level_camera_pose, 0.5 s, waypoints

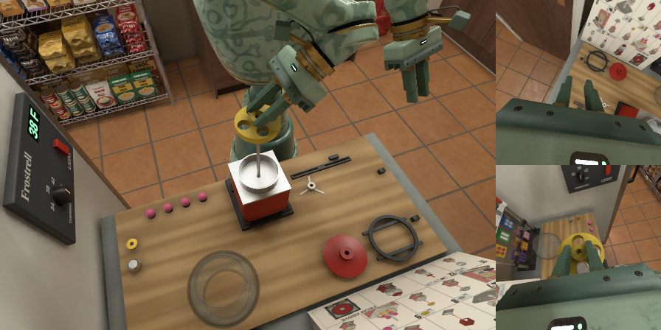R 2 423 390, -72 64 -26, -33 0 94, 28. L 345 471 482, 31 82 -47, -84 0 -54, 24. Base. Camera 792, -3 84 55, 100 4 0
R500606348428564474467500594028 L586618370531582453416500446024 B500500500

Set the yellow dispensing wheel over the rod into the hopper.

R500609348428564474467500594018
